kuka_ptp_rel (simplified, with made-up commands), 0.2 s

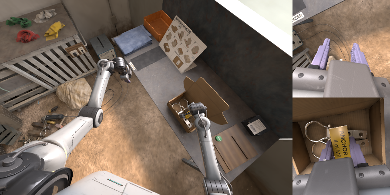R joints 10 16 -23 91 -6 -83 68, 514 -233 939, 27 -21 -94, -62 -79 0, 35. L joints 28 10 9 68 -68 -80 -15, 589 299 987, 20 -4 -98, -93 -32 -18, 48. Torso joints 623. Base. Camera 212 19 1730, 34 12 -93, 34 -94 0

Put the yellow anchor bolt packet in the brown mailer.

R: PTP_REL {A1 0.42, A2 0.40, A3 -2.53, A4 -5.23, A5 1.47, A6 5.02, A7 0.92}
R: GRIP(25.6)
L: PTP_REL {A1 -0.15, A2 -0.08, A3 0.11, A4 0.16, A5 -0.15, A6 -0.09, A7 0.09}
